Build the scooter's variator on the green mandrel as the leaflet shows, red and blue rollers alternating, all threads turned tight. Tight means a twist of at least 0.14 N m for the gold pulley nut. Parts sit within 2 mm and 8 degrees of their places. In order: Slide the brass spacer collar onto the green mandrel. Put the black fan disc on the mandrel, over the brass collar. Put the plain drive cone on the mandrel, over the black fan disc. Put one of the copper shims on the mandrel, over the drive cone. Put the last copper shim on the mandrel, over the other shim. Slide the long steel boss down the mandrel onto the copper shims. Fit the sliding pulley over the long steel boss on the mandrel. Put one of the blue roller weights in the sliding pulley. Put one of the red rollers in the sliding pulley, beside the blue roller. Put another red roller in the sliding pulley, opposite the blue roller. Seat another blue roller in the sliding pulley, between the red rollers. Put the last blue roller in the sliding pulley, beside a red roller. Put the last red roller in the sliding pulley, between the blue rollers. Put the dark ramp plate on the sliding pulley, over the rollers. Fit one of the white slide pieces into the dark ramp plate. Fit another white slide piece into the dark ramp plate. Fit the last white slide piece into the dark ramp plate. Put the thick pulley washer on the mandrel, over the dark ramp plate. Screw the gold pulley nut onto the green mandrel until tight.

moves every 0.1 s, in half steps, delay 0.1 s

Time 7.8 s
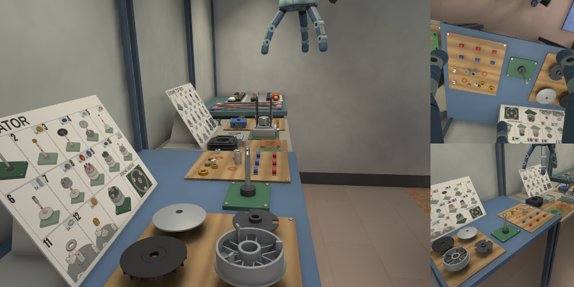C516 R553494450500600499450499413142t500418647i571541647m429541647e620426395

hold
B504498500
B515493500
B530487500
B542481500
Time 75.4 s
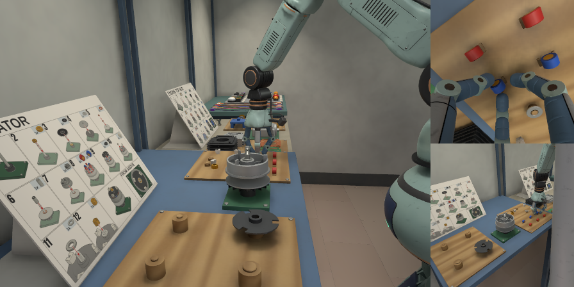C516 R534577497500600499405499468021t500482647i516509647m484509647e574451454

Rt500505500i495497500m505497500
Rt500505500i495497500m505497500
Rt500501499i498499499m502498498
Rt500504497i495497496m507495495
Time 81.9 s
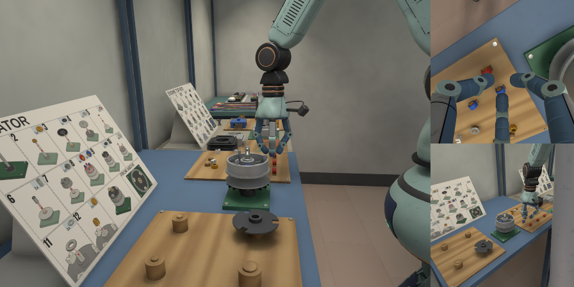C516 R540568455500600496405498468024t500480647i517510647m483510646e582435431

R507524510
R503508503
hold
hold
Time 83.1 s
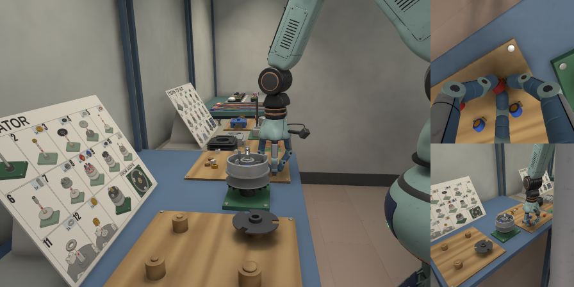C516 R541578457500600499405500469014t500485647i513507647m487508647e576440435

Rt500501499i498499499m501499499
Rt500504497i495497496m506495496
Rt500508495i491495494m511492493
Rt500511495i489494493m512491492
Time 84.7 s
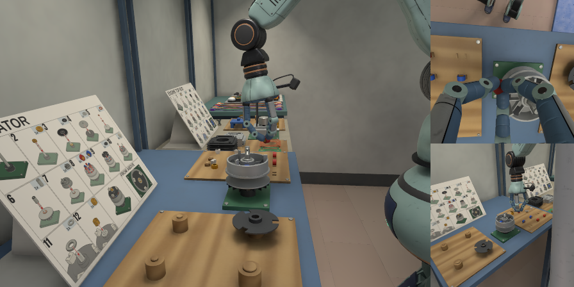C516 R530545434519597484449496414006t500487646i506503644m489507646e583432422

R464510422475448493500
R471546439476456495500
R483560467482470498500
R496552490490484501500
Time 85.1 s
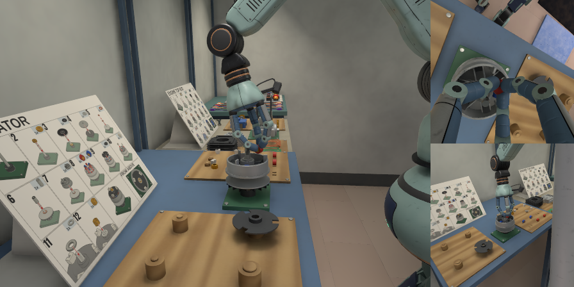C516 R524553420529593476480482404006t500487646i506503644m489507646e571439421

R501532499496494501500t500508496i496498497m508490494
Rt500507497i498499499m506491495
hold
hold
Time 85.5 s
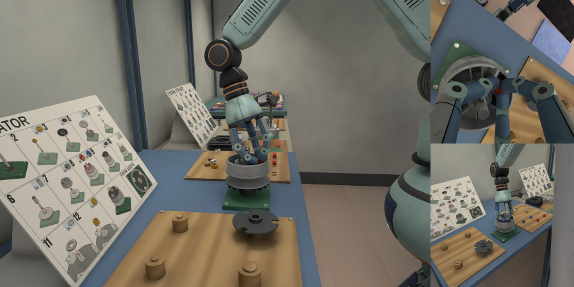C516 R524556420529592476482481404007t500487646i506503644m488507646e569440422

R500504500
R500510500
R500508500500498500500
hold
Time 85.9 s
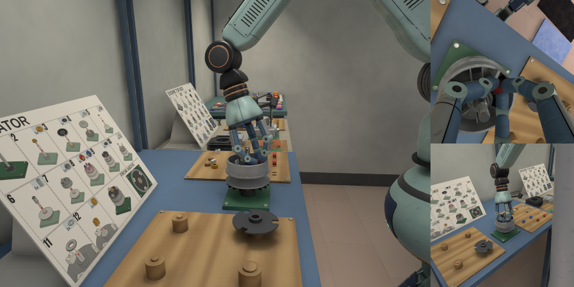C516 R524557420529592476482481404007t500487646i506503644m488507646e568441422

hold
Rt500506497i498500499m505493496
Rt500502499i499500500m502498499
Rt500499500i501500500m499501500
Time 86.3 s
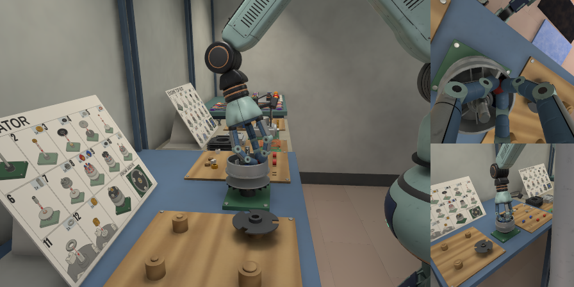C516 R524557420529592476482481404008t500486646i506504644m488507646e568441422

Rt500497500i503501500m497501500
Rt500496500i504502500m497501500
hold
Ri504502501m500501500
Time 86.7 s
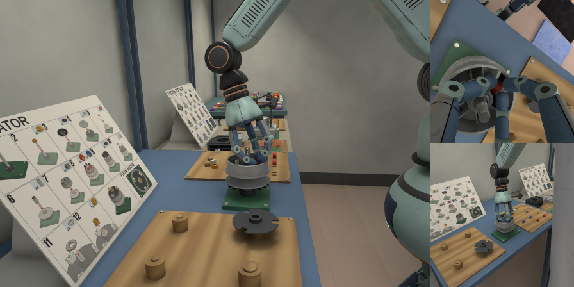C516 R524557420529593476482481404015t500483646i509505644m485509646e568441422

Ri505503502m500501500
R500498500
R500490500i504503502m499500500
R501480499i504503502
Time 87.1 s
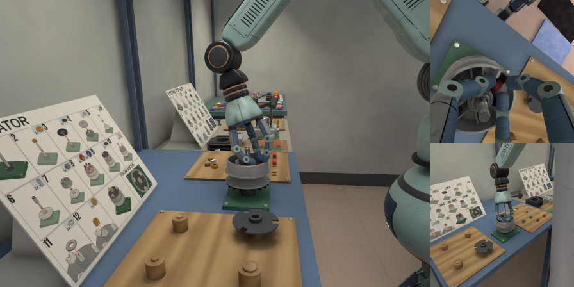C516 R524556420529592476482481404018t500482646i514508646m485509646e569440422

R500460500i502501501
R502444509t500497500i503501500m498501500
R513450537504502504500i502501500
R524468568507502510500t500498500
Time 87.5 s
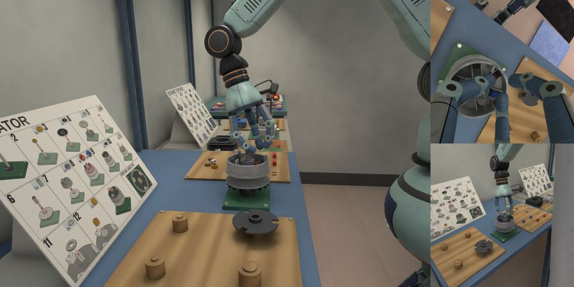C516 R526546424528593477482482403023t500480646i517510646m483510646e575436421

R532490585508502512500
R532512590511502512500
R529528588512502510500
R529540585512502510500
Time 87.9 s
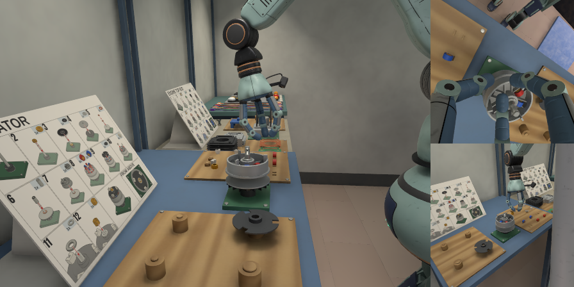C516 R532548443519597483482487403025t500480647i517510646m483510646e582433426

R529548582511500512500
R528552580511500512500
R528552580512502513500
R528552578512502513500
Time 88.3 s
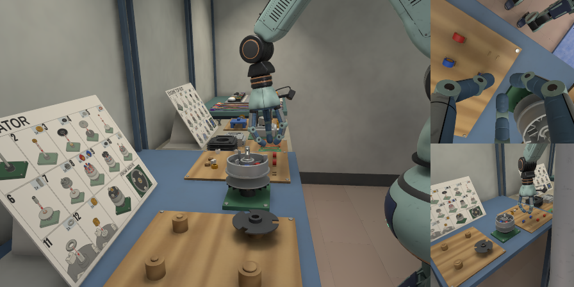C516 R538559461510599491481493402025t500480647i517510646m482510646e582435432

R529552576511502512500
R527550573511502512500
R522542559509502510500
R512528540507502507500
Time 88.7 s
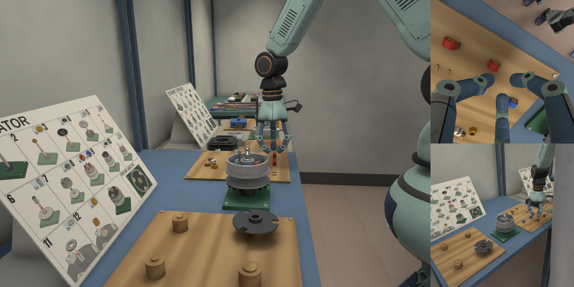C516 R544569476501600497480498402025t500480647i517510646m482510646e582439441

R506514521
R503504506503500500500
R500500500
hold
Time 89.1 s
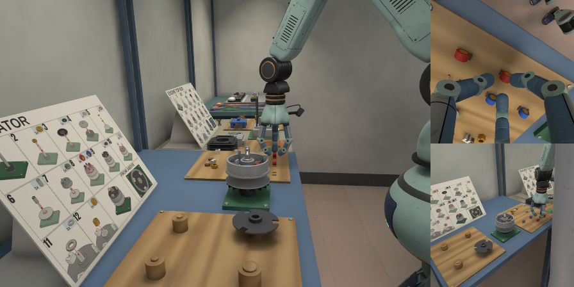C516 R545571479500600499480499402025t500480647i517510646m483510646e582440442

R500504500
R500516500
R499528499
R499528499500498500500
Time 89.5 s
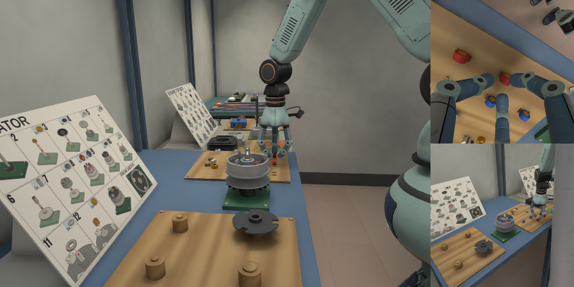C516 R545574479500600499480499402025t500480647i517510646m483510646e580441444

R500522500
R501512499
hold
R500500500
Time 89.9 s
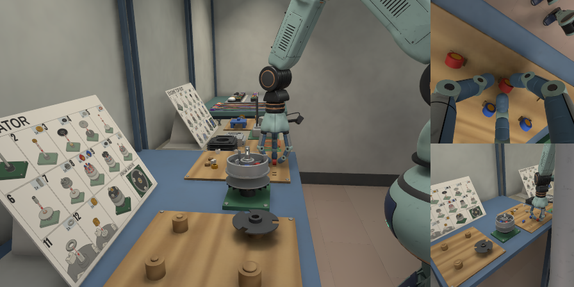C516 R545578479500600499481499402025t500480647i517510646m483510646e579443445

Rt500505500i496498500m504498500
hold
Rt500505500i496498500
Rt500505500i496498500m504498500
Rt500505500i496498500m504498500
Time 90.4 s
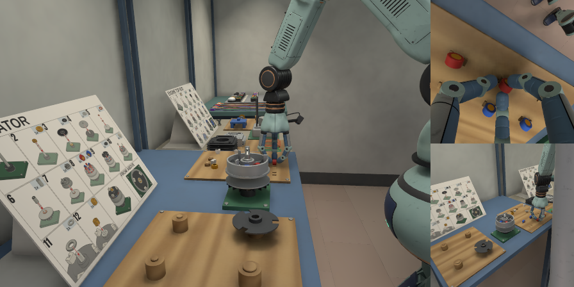C516 R545578479500600499481499402016t500485647i514508647m486508646e579443445

Rt500505500i496497500m504498500
Rt500501499i496498498m503498498
Rt500504497i492495495m508496495
Rt500507495i487493492m512493492
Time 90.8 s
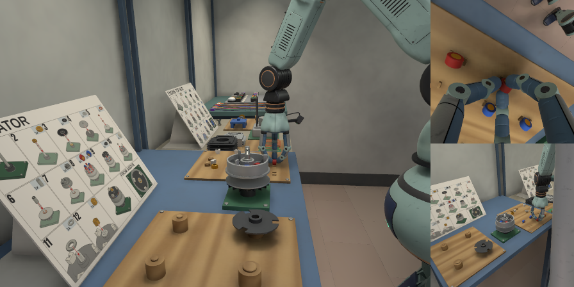C516 R545577479500600499481499402010t500490646i512506647m487507647e579443445

Ri487494492m513494493
hold
hold
R500496500
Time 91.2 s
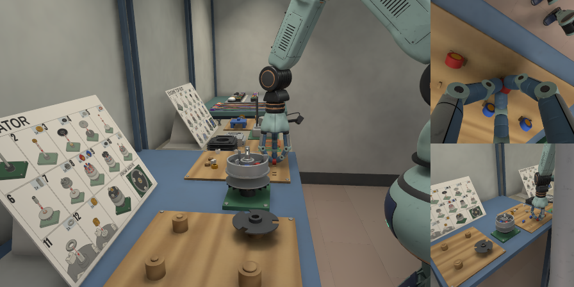C516 R545578479500600499481499402006t500492644i511504646m488505645e579443445

R499480496501500499500
R493464487503500500500
R482452465507500499500
R471448445511498498500i487496493
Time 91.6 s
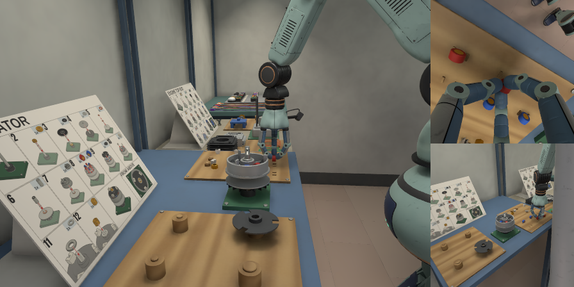C516 R544572477500600501481501402006t500492644i511504646m488505645e581439439

R462444432514498498500m513496493
R459444423516498496500
R458444422516498496500
R458446422516498499500
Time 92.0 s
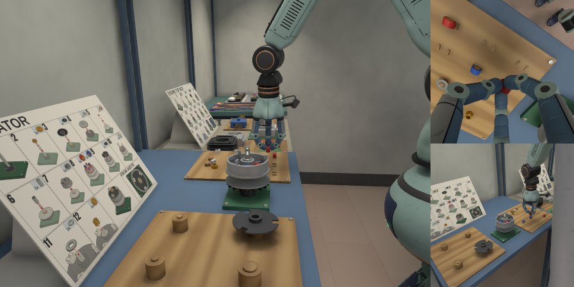C516 R536560462503599513482513402006t500492644i511505646m488505645e585432425

R457446420516498499500
R458448419516500496500
R455452419516500496500
R457464420516498496500
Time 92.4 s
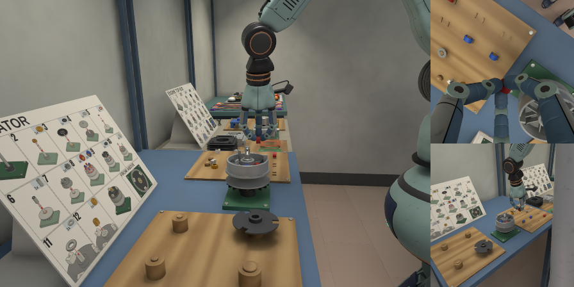C516 R526548445504596526484527405006t500492644i511505646m488505645e586429416

R467504438513498496500
R478542458510498499500
R488556478506500500500
R499550493503500500500t500504498
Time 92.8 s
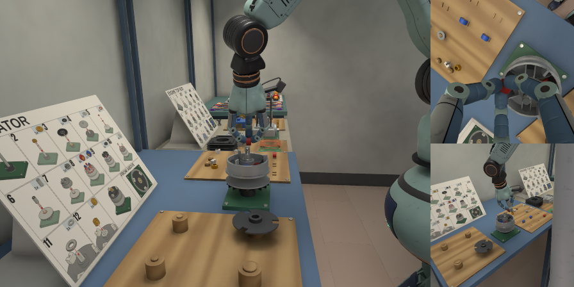C516 R519552433506593536485536408006t500492644i511505646m488505645e578433412

R501530499i487497493m513497493
R501510501
hold
hold
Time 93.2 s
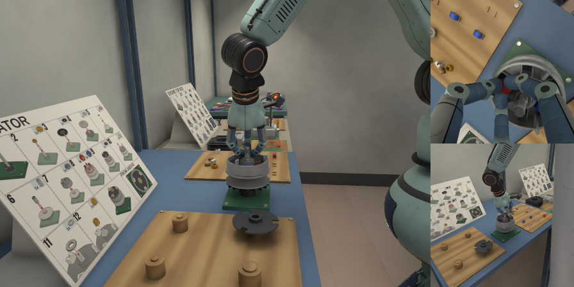C516 R519556433506593537486537408006t500492644i511505646m488505645e575435412

R500502500
R501506501
R501508501
R500506500
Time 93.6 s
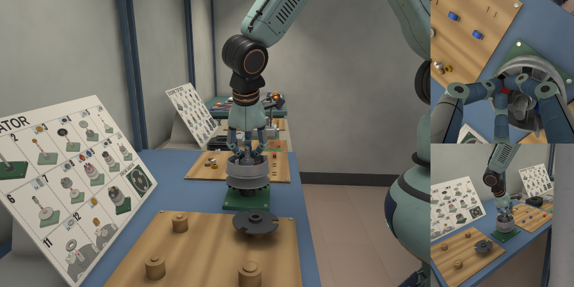C516 R520557433506593536485537408006t500492644i511505646m488505645e575435412

R500502500501500499500i486497493
hold
R499500501
Rm514497493
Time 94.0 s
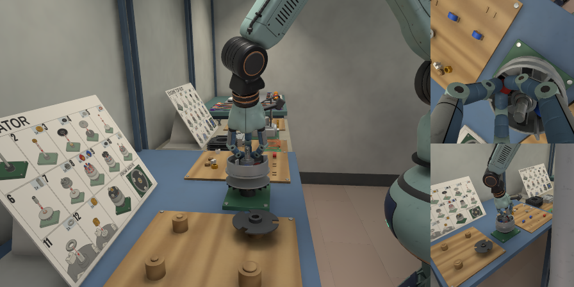C516 R520557433506593537486537408006t500492644i511505646m488505645e574435412

R500500500t500503498i490497495m510497495
Rt500501500i496499499m504499499
Rt500499500i501501500m499500500
Rt500497500i503502500m497502500
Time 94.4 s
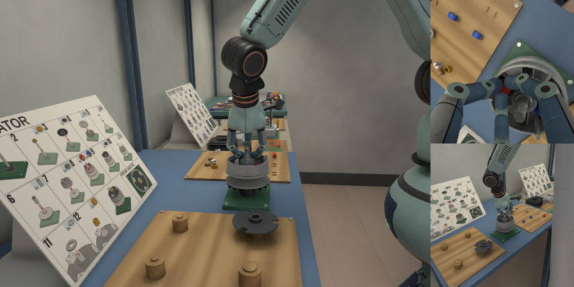C516 R520557433506593537486537408008t500491644i512506646m487506646e574435412

Rt500496500
hold
hold
Rm501499500
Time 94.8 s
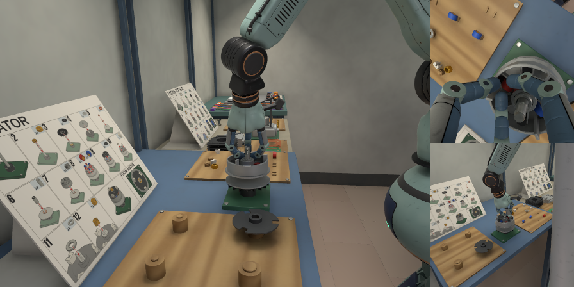C516 R520557433506593537486537408014t500488644i514507646m485507645e574435412

hold
R500492500
R500480500t500498501
R500462500t500497501i501501500m499501500
R503448506499502501500t500494502i503502501m497503501
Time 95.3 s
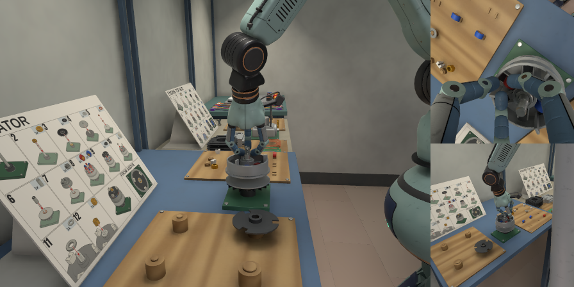C516 R520551433506593537486537408015t500486645i515508646m486507645e577434412

R509452533493502501500t500494502i503503501
R516468562486502502500m497503501
R519500580479502503500
R522532583477502505500t500499500
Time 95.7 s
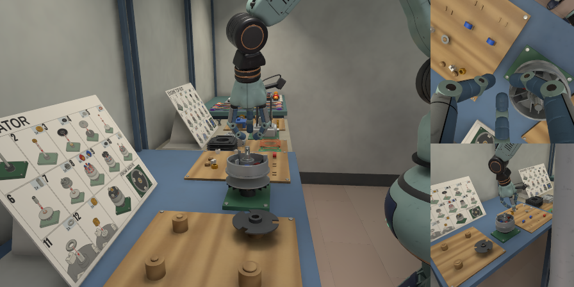C516 R523548446504597525483525405024t500481647i517510647m483510646e585430417

R520558574477504505500t500499500
R516570562477504505500
R515576554479502503500
R514576547479502503500
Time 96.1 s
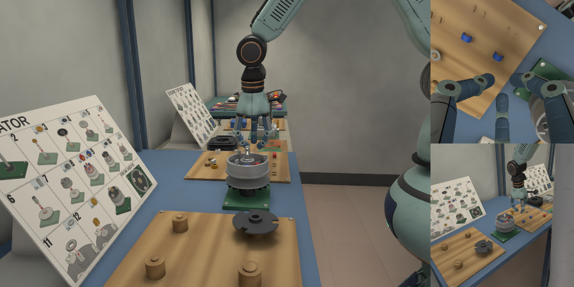C516 R526561458502600509481509402024t500480647i517510647m482510647e579436428

R510562537483502502500
R507544526489500502500
R502522511
hold
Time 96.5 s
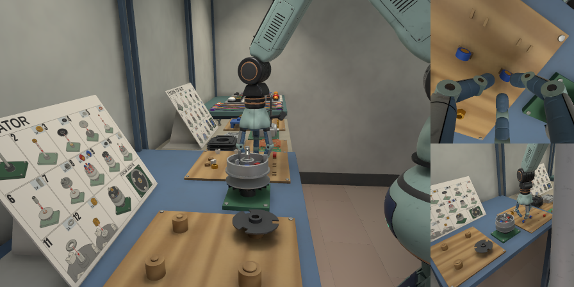C516 R528571464500600499480499402024t500480647i517510647m482510647e574441436

R501500499
hold
R500502500
R500514500
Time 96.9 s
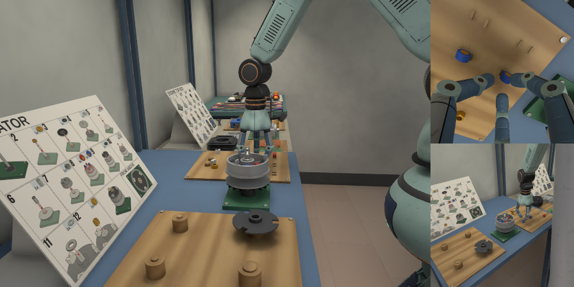C516 R528572464500600500480500402024t500480647i517510647m482510647e574441436

R500526497
R500528497
R501522499t500505500i495497500m504498500
hold
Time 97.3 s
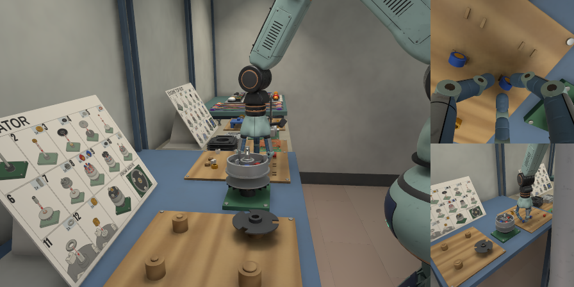C516 R528577463500600500480500402020t500482647i516509647m484509647e571444437

R500504500t500505500i495497500m504497500
Rt500505500i495497500m504497500
Rt500505500i495497500m504497500
Rt500501500i498499499m501500499
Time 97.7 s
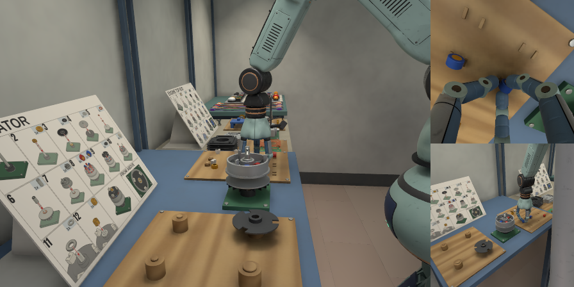C516 R528577463500600500480500402011t500488647i512506648m487507647e571444437

Rt500502498i494497496m505498497
Rt500505496i489495493m510495494
Rt500509495i486493491m514493492
hold
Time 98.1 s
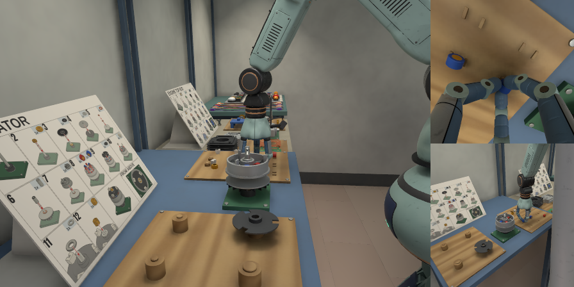C516 R528577463500600500480500402007t500491644i511504646m487505646e571444437

Rt500506497
Rt500505498m514495493
R500496500
R500480497499502499500
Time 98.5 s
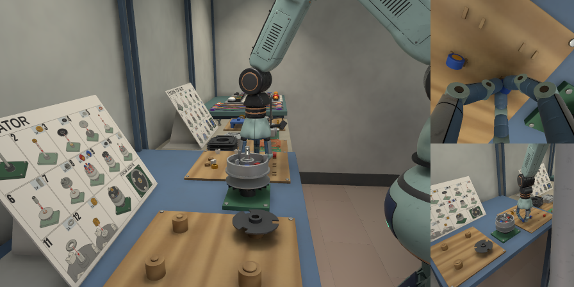C516 R528577463500600500480500402006t500492644i511504645m488505646e571444437

R499462490500508497500t500505497i486495493
R497446476505522493500
R496432460508536488500
R495424447509546483500
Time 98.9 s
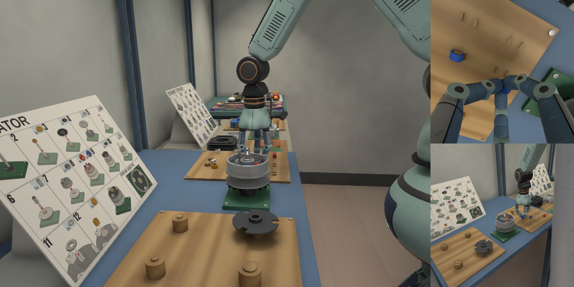C516 R528566458505600502465504406006t500492644i510504646m488505646e575439431

R494422440512552484500
R493422433515554484500
R493428428516556482500
R491442419518556484500
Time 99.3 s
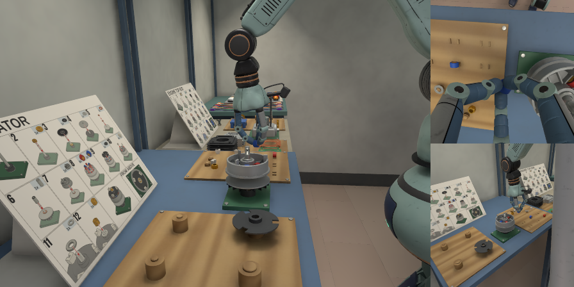C516 R527549444520598508433519429006t500492644i510504646m488505646e579434421

R491462413519554485500m514496493
R494506429519546488500
R495546450517538489500
R497558476510526493500i486496492
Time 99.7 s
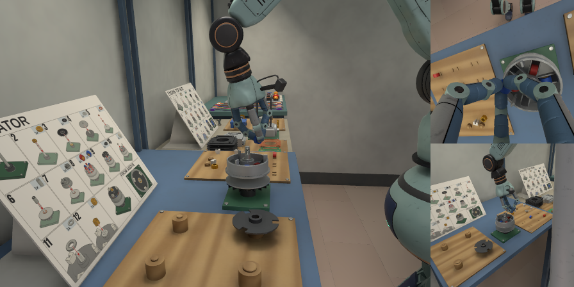C516 R526549429533594513416535460006t500492644i510504646m488505646e573437415

R499550493506514497500
R501530499501506499500t500504498i485496492
R501510499500502500500
R500500500m515496493
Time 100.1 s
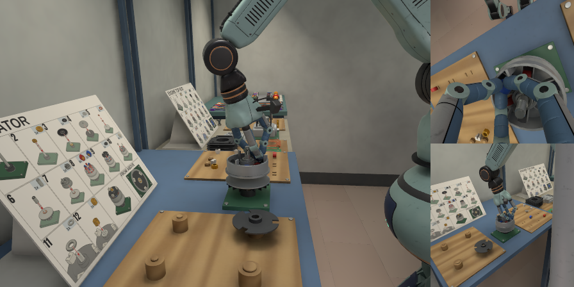C516 R526556428535593513414538467006t500492644i510504646m488505646e568440415

hold
hold
R500506500497502500500
R500512500496506498500
